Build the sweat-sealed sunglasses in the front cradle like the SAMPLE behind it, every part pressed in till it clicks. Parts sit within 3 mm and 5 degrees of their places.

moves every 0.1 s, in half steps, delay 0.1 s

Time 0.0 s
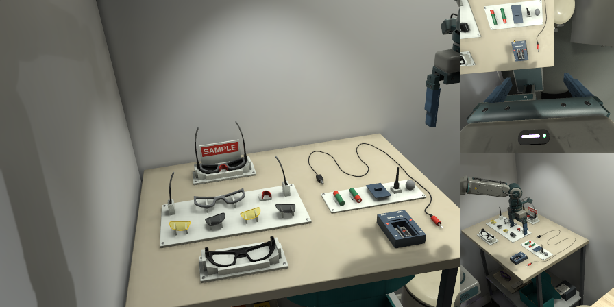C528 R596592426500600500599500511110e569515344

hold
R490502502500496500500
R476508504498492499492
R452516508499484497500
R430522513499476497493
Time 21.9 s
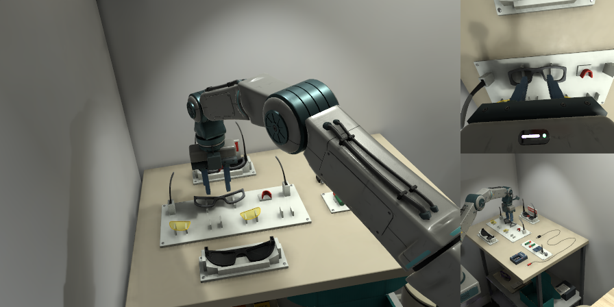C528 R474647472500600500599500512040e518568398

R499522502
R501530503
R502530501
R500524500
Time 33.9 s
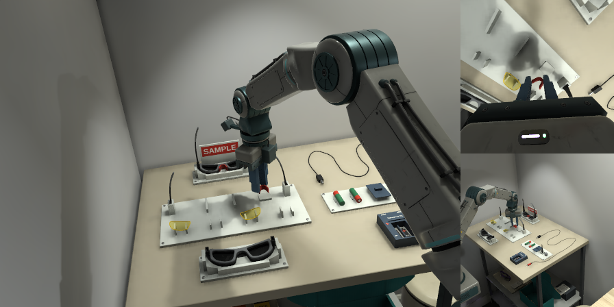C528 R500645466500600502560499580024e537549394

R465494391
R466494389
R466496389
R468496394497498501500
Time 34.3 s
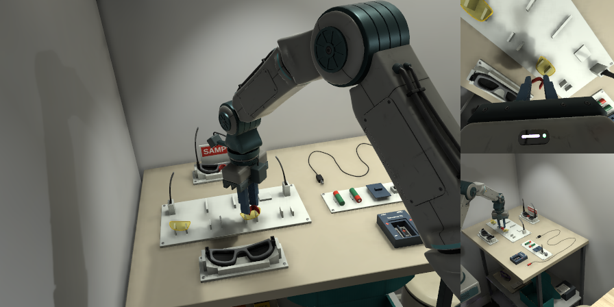C528 R492644440500600501559499581024e534535378

R469498401
R476508420
R482518443
R489522471
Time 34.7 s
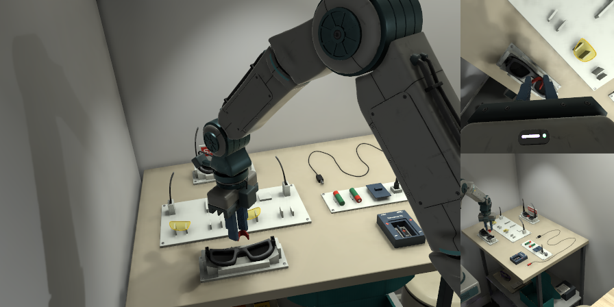C528 R486645420500600501559500581024e532531370

R496520489
R501512498
hold
hold
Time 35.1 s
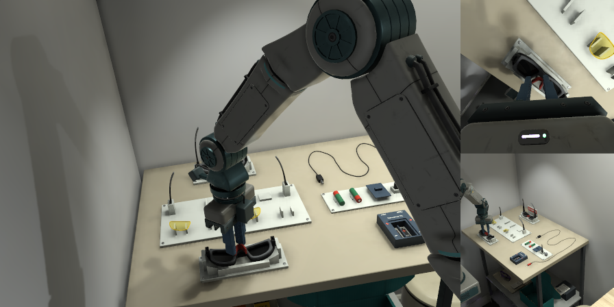C528 R485648418500600500559500581024e532531371

hold
hold
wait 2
R501508498502498501500
R502516496
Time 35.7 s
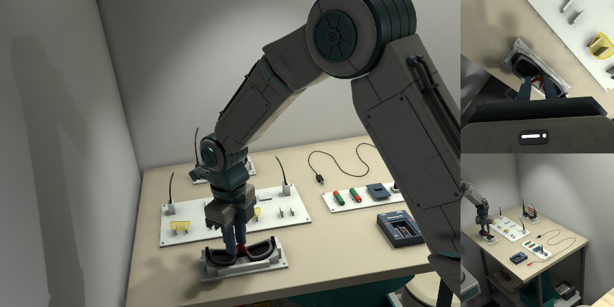C528 R485649418500600501558500581024e531532371

R501518498501498503500
R500512500
R500506500
R501502498500500500511
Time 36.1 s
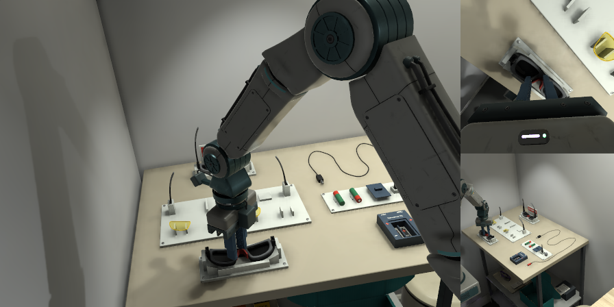C528 R485652418498600501557500582024e531532372

hold
R500500500
hold
hold
hold
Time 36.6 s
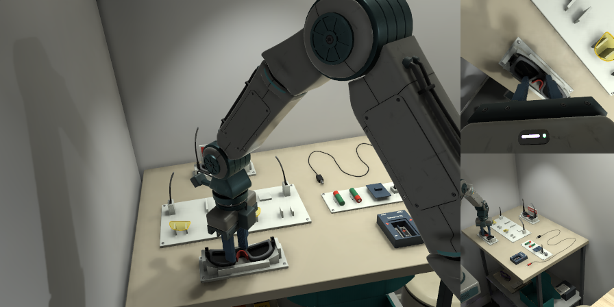C528 R485652418499600501557500582035e531532372

R508492497499500497500
R515484496497502496465
R512488497499502497500
hold
hold
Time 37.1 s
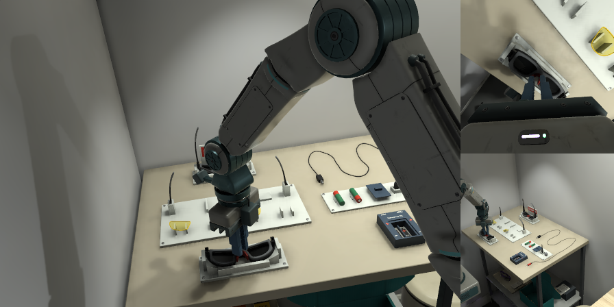C528 R488650417500600500558500581000e532531371

hold
R500508500
R500518500
R500522500
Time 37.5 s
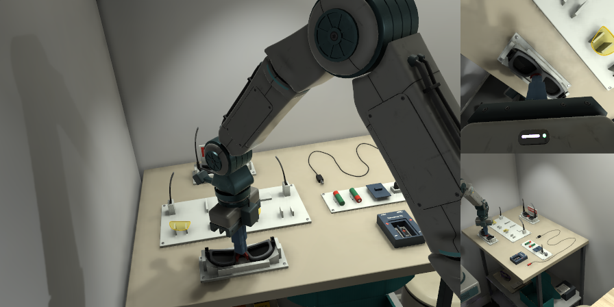C528 R487651417501600500558499581000e531532372

R500524500
R500530500
R500536500
R502536501
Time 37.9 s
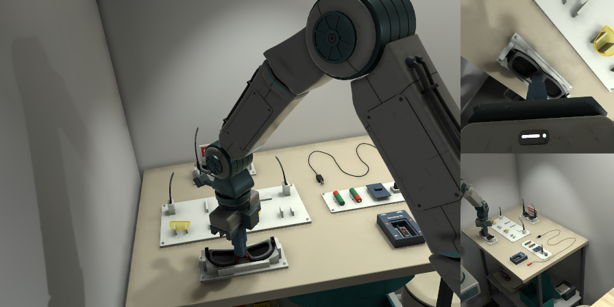C528 R487652417500600501558499581000e531532372

hold
hold
R502518501
R499498502496500498510
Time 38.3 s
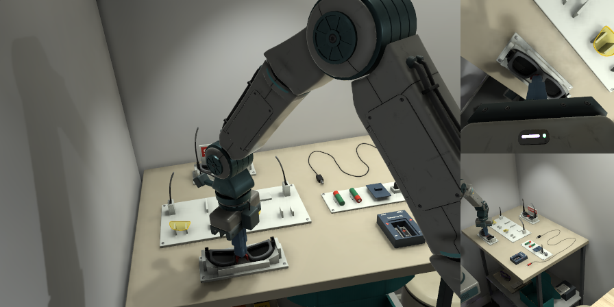C528 R487652417500600501558499581000e531532372

R488470512497506501507
R474444528497514505509
R450452550496528509500
R431480572492540512509
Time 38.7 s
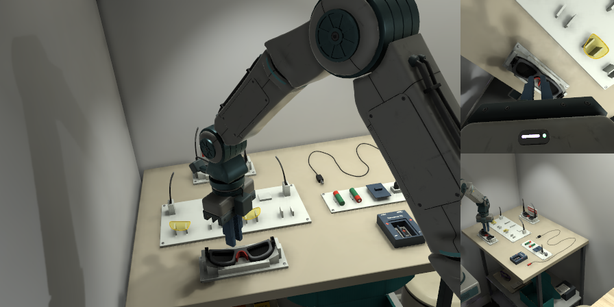C528 R483644421498600499564502577012e532531371

R421496580491544514500
R421498580491544514505
R422496581493546514500
R422496581493544514500
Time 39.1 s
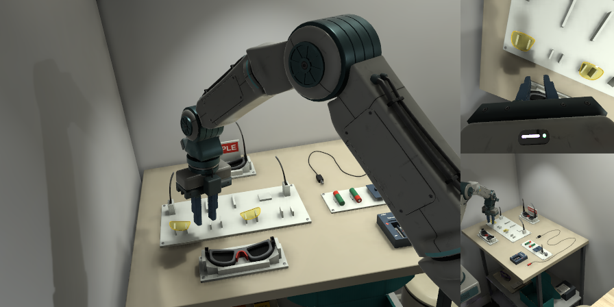C528 R466642438487599495585513551026e526542381

R428496574493540514500
R436496565494536513500
R449498553496530509500
R459498540497524507500
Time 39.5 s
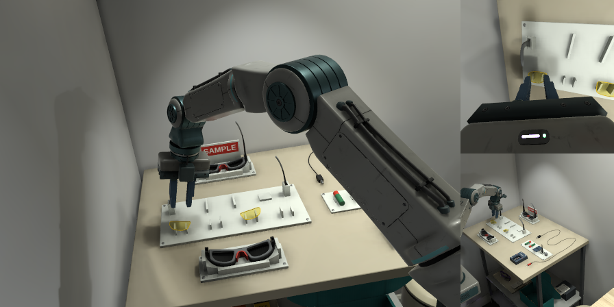C528 R451642454477597495594523524026e518556391

R472498527497516505500
R485500517498508504500
R493500510501504503500
hold
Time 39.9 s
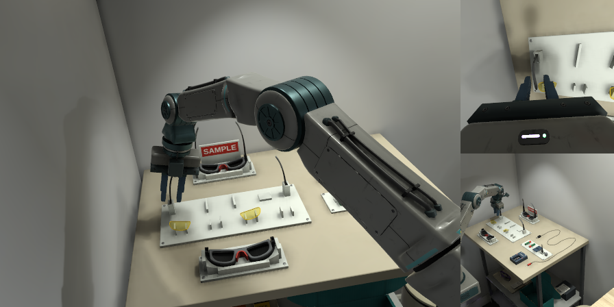C528 R446642459474596496595527514026e515565394

hold
hold
hold
R499500511
R496502522
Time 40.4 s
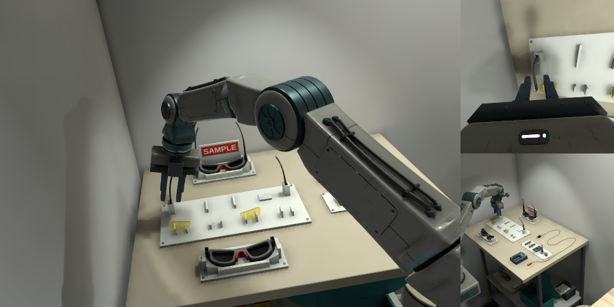C528 R446641459473596496595527514026e515565394

R495506529
R494506528501500503500
R496502522
R498502514
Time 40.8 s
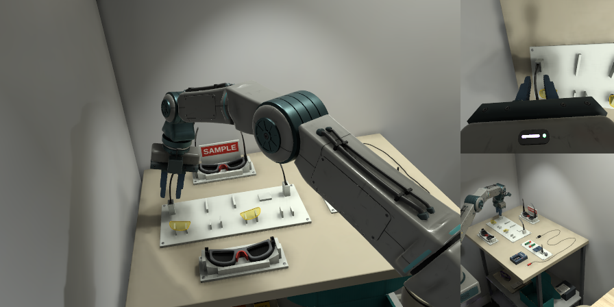C528 R445642464473596497595527514026e514573398

R498502508
hold
hold
R500498500500498500474
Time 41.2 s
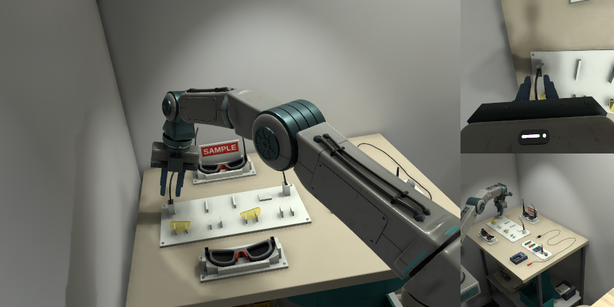C528 R444643467472596497595528514026e513576399

hold
hold
R501500498
hold
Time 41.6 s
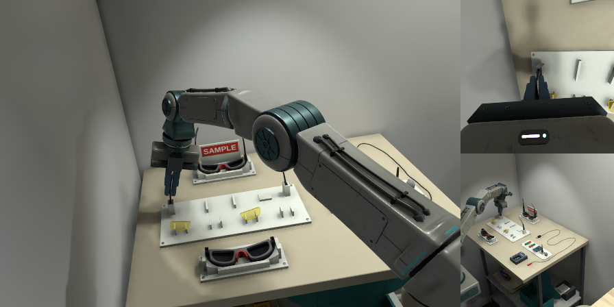C528 R444642467472596497595528515005e513576399

hold
R501486498
R501470498
R501450498
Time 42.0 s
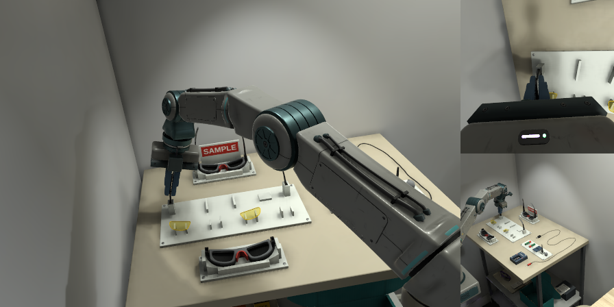C528 R444641467472596497595528515005e513576399

R506442496
R524452487
R543466478
R549480476
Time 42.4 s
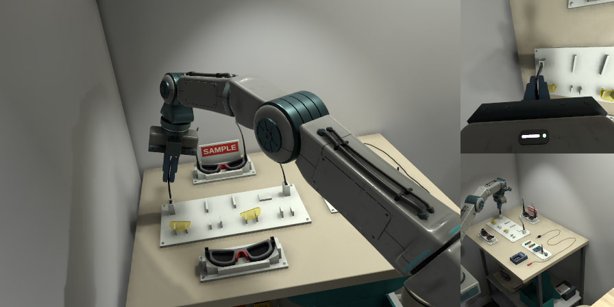C528 R446631465472596497595528515005e515570397

R543490478
R527496484
R518496491
hold
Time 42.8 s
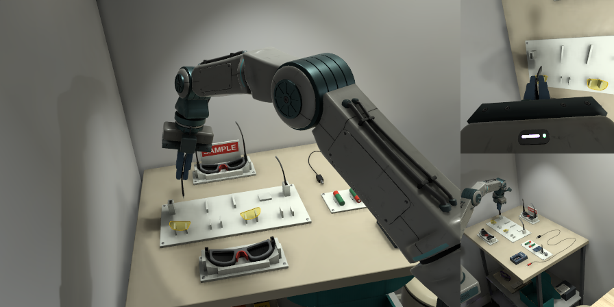C528 R455628461472596497595528515005e522556393

R503500499
hold
hold
R506498483501500498500
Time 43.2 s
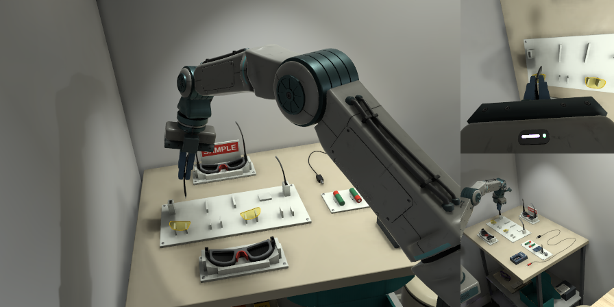C528 R456628460472596496595528515005e523555392

R512498461
R519496432501500498500
R526496411502498496500
R530496397501498494500e520426425
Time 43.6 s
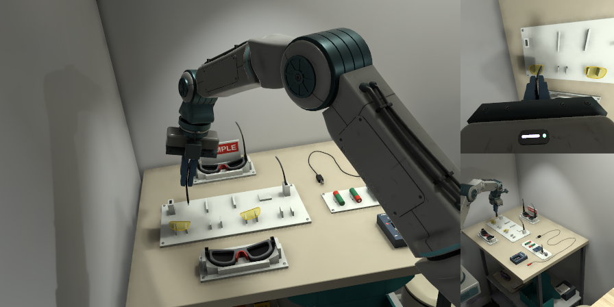C528 R460628447474596497595526515005e526543383

R534496390
R533496392500500496500
R533498401501498494500
R525508419
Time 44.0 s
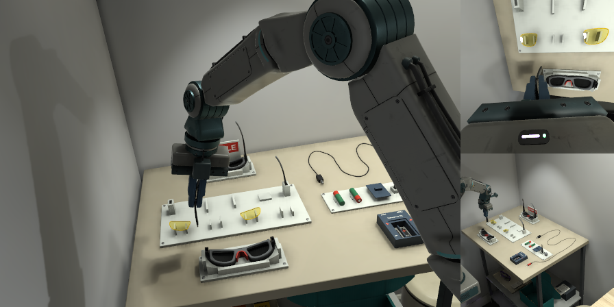C528 R467627424477597498596523516005e532529367

R516518441499500497500
R510522469
R505520489
R501512498
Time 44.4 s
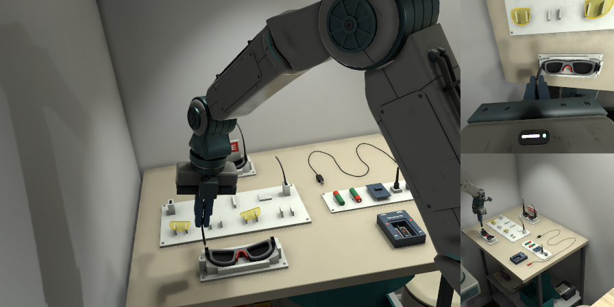C528 R470631416478598498596522516005e533527363

hold
hold
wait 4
R502502501
R504506502
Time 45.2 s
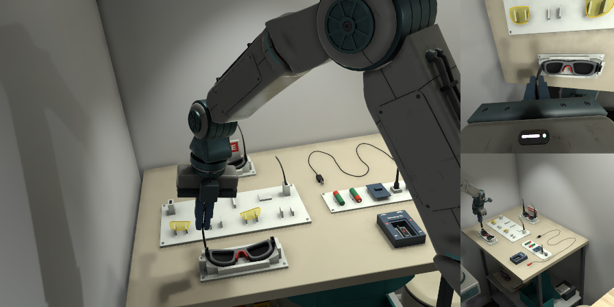C528 R470631416478598498596522516005e533527363

R502508501
R500508500
R500508500
R500506500
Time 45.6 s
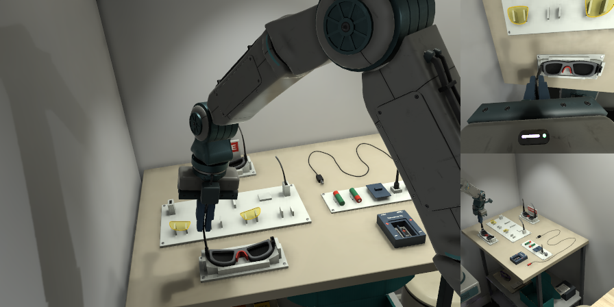C528 R470633416478598498596522516005e533527364

R499504502
hold
R500500500
hold
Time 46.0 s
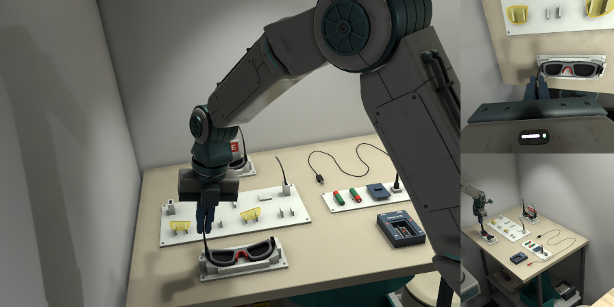C528 R470634416478598498596522516005e533528364

hold
R500508500
R500516500
R500520500
R498528499498498499500
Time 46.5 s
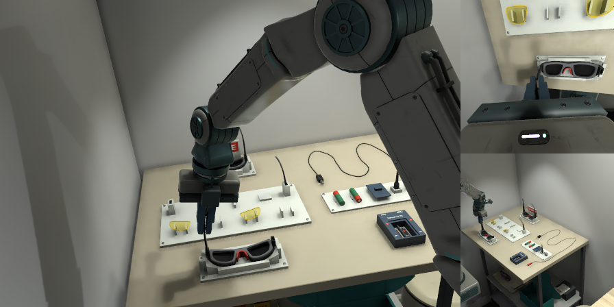C528 R470634416478598498596522516005e532528365

R498532499
R498536499
R498538499
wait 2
R498520499
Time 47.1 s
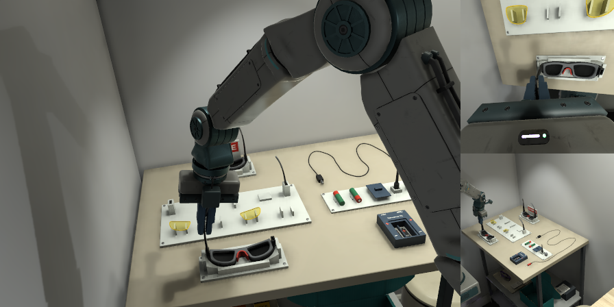C528 R470635416478598498596521516005e532528365

R498506499
R498498499
R498492499
R500492500
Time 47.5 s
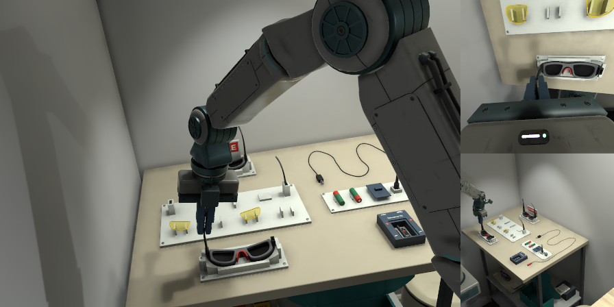C528 R470634416479598497596521517005e532528365

hold
hold
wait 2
R501504498500502500500
R501506498500502500521
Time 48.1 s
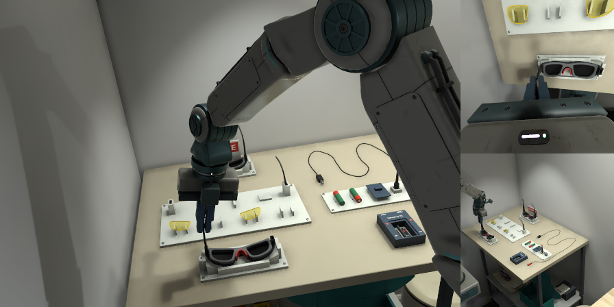C528 R470633416479598497596522516005e533528365

R502506501
R502502501
hold
hold
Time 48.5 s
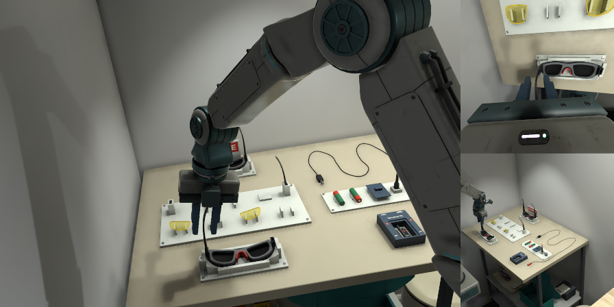C528 R470634416479598497596522516026e533528365

hold
R499498517
R498496537
R513498561503500495500
R534502578501502487500
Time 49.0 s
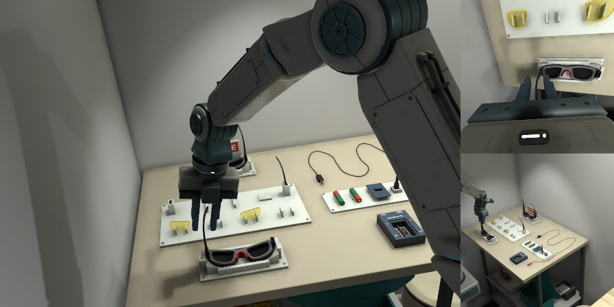C528 R470634421479598498596521516026e531530368

R558508583502504481500
R580514579502504477500
R589514575503504475500
R591514576504504473500
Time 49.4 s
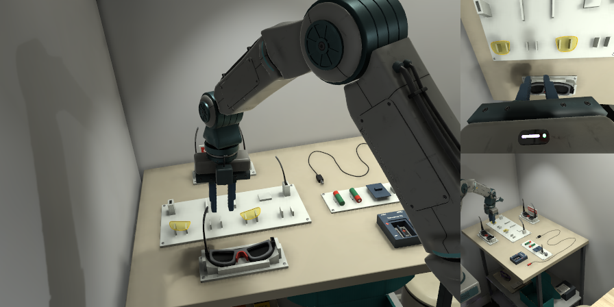C528 R482635437491600499599509514026e530534374

R590516577504504473500
R589516575504504473500
R586512571503504475500
R578510565502504477500
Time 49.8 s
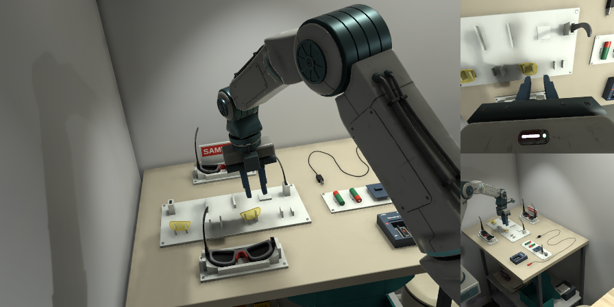C528 R501638453511599501599489511026e529541382

R563510554502502481500
R549508541502502486500
R534504527502502490500
R521502516501500494500
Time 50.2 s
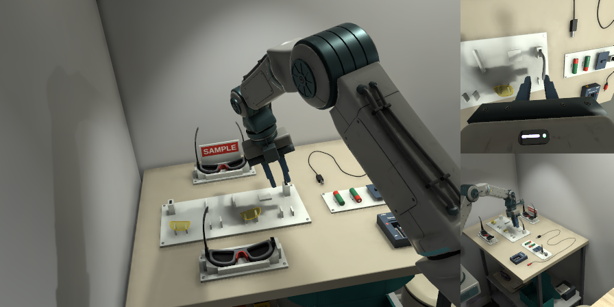C528 R516640466526597502596474508026e528548390

hold
R501500503
hold
hold
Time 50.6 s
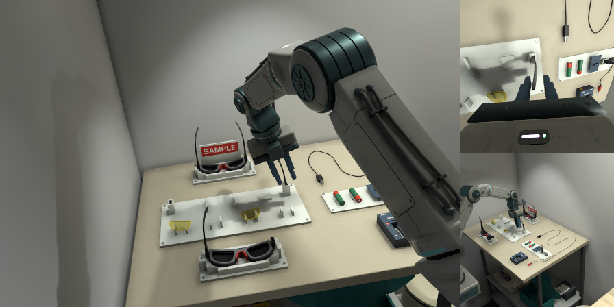C528 R518641468528596502596472509026e528549390

hold
R499502511
R499506522
R498508528
R500506529501500498500
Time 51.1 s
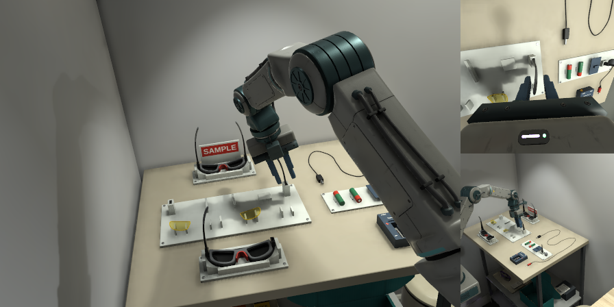C528 R518641470528596502596472509026e528551392

R501504522
R499502515
R499500506
hold
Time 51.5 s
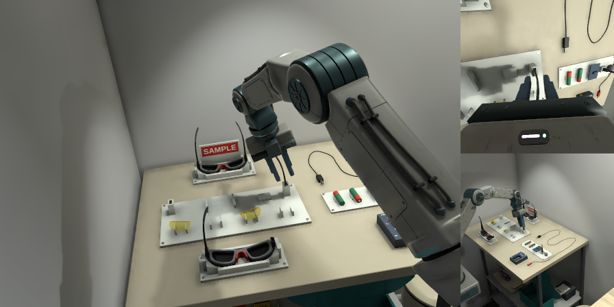C528 R517642475529596503595471509026e527556396

R500500500500500500474
hold
hold
hold
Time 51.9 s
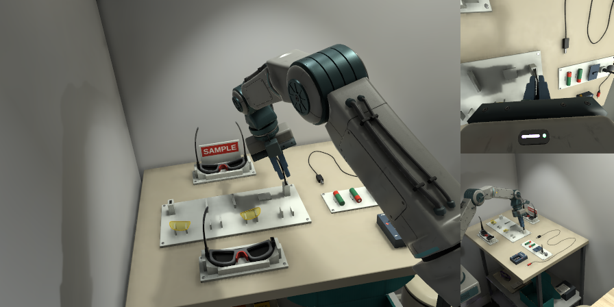C528 R517642475529596503595471509005e527556396

hold
hold
R500486500
R500470500
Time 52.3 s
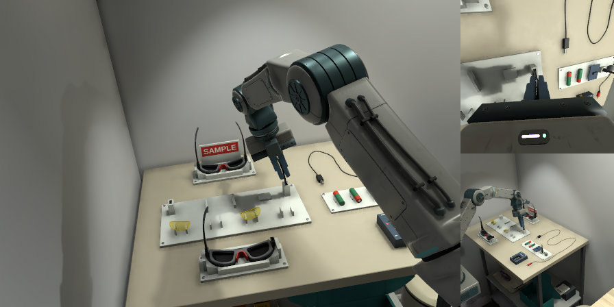C528 R517642475529596503595471509005e527556396

R500450500
R495442496
R480452482
R462468467
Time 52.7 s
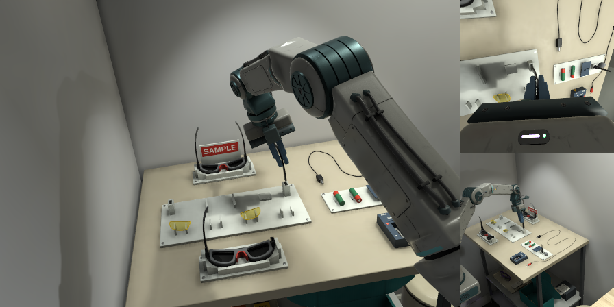C528 R516632474528596503595471509005e528553394

R460482463
R466490469
R476496480
R484498488
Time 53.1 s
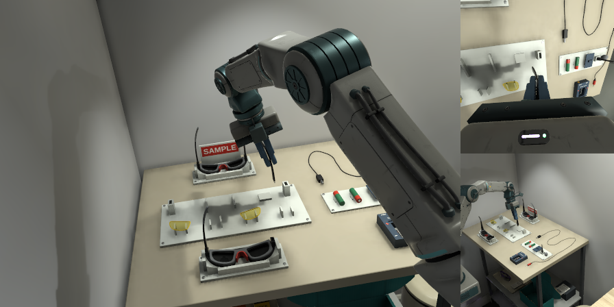C528 R508628467529596503595471509005e525549388

hold
R499500497
hold
hold
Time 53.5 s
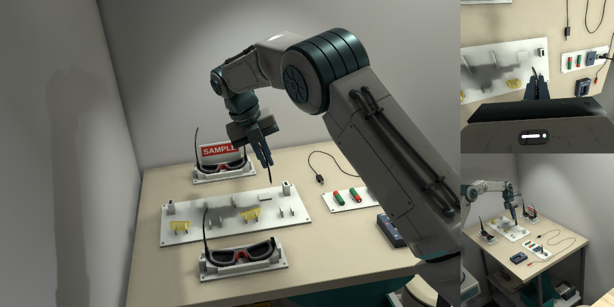C528 R507628466529596502595471509005e525548388

R500498482
R499498460501500503500
R495496431500500504500
R494496409500502504500
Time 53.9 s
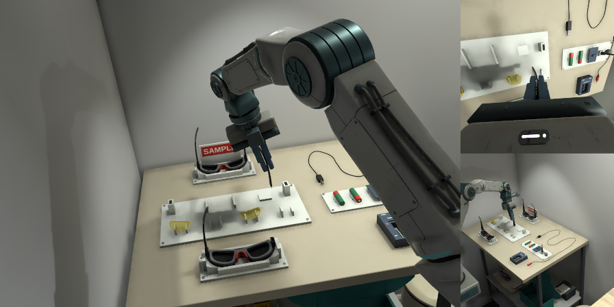C528 R507628460527596503596472508005e525545384

R495496394500502504500
R494494385500502504500
R495494387500502504500
R495498398500500504500
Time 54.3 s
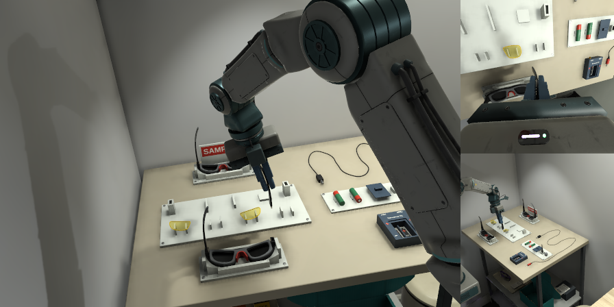C528 R505627437524597503597476507005e529531369

R494508418498500504500
R496518438498502504500
R498522466
R499520488
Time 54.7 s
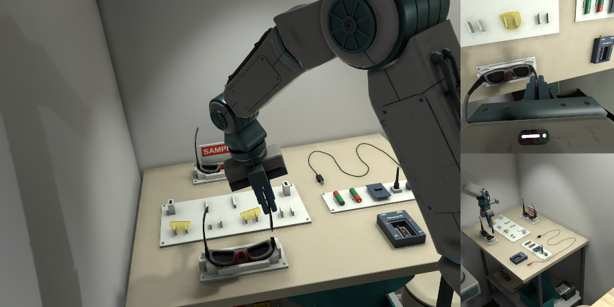C528 R505629421521598503598479506005e533525358

hold
hold
hold
R500500500
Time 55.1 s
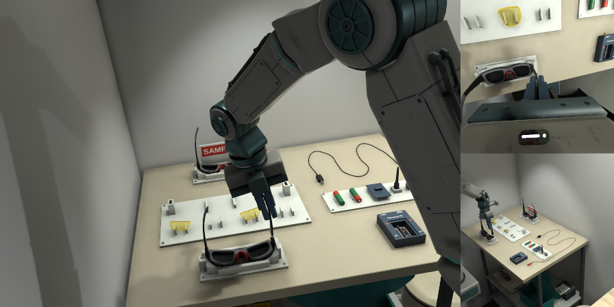C528 R504631420521598503598479506005e533525358

hold
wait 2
R502502496
R503504495
R502506496
